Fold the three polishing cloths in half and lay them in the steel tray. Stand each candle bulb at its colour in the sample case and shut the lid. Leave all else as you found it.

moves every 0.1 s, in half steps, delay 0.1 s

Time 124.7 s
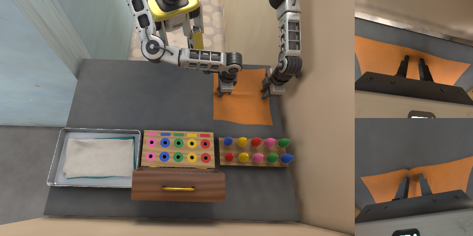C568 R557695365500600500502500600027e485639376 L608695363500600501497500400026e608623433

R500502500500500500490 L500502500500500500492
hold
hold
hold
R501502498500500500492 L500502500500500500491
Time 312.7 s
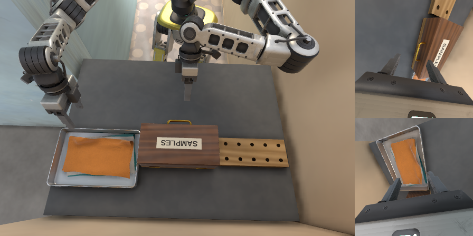C568 R424645313499597474502526597070e415617394 L515651339499591459497459409070e586602344

hold
hold
hold
hold
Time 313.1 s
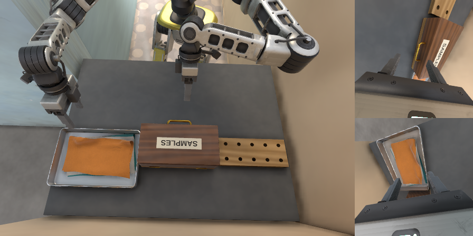C568 R424645313499597474502526597070e415617394 L515651339499591459497459409070e586602344

hold
hold
hold
hold
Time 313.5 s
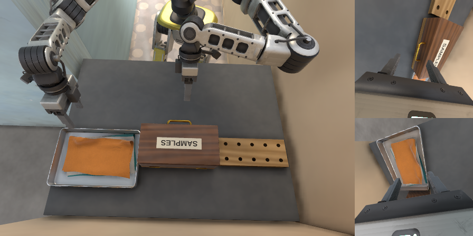C568 R424645313499597474502526597070e415617394 L515651339499591459497459409070e586602344

done
